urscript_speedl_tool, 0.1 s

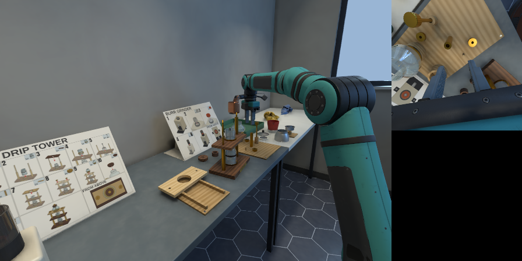R 297 268 1011, 0 100 -1, 33 0 -94, 42. Camera 443, -2 29 96, 100 6 0

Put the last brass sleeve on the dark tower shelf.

speedl(in_tool([0.044, -0.019, 0.066, 0.00, -0.01, -0.13]), a=5)
rq_move(158)
